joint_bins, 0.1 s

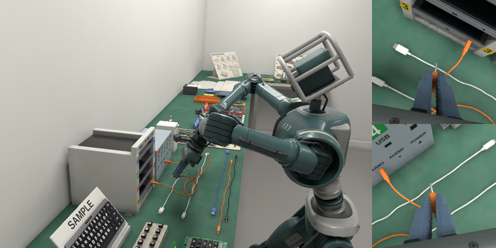R joints 117 47 -122 119 -110 74 -83, 489 -235 941, 46 -20 -86, -39 -92 1, 8. L joints 112 20 -115 106 -105 75 -75, 506 77 939, 48 15 -86, 28 -96 -1, 8. Torso joints 343. Base. Camera 239 1263 1544, 19 -93 -31, -98 -21 4

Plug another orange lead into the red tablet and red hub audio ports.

130 125 131 129 133 125 118 1 125 124 129 117 129 122 112 0 127 128 128 128
